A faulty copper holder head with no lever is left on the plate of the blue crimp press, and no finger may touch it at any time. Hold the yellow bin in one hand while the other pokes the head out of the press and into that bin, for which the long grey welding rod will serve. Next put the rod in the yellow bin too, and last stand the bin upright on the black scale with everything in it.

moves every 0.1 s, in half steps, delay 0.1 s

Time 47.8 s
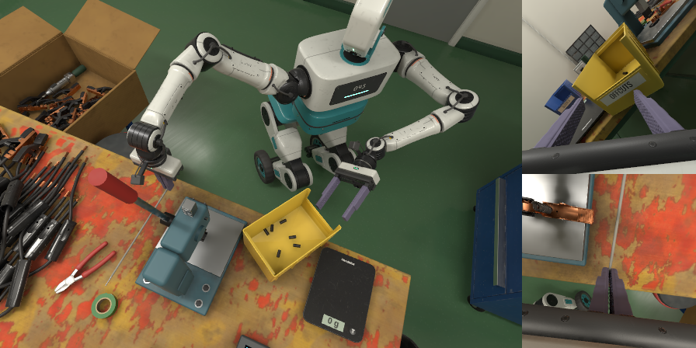C562 R448718349500600500408500539004e476647418 L573715328442516421445564554092e677676407

L486510520477494472500
L486512520477494472500
L485510519477494472500
L485510519478496471500
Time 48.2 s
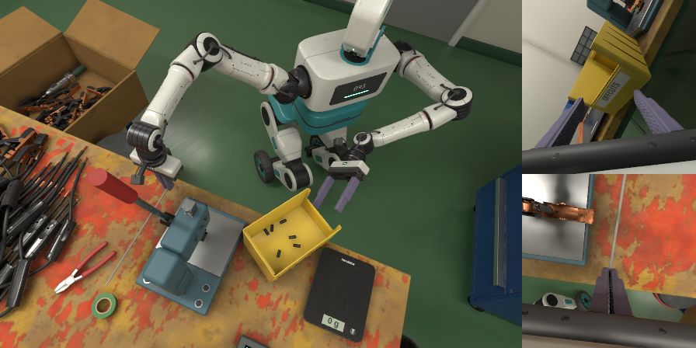C562 R448718349500600500408500539004e476647418 L570717333448513415459583538092e668672405

L486510520478496471500
L488510519477494472500e456498491
L485510519477494472500e469520489
L485510519478496471500e480536489
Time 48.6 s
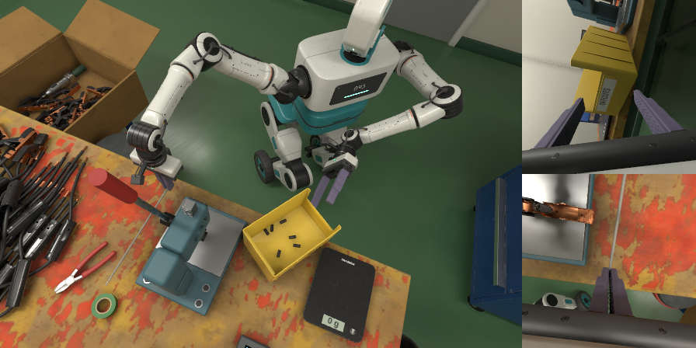C562 R448718349500600500408500539004e476647418 L567719337454507412478595520092e659672404

L485510516477496472500e477534489
L480508503480496475500e470528491
L477506486484496479500e472530492
L477504469491498489500e477526495
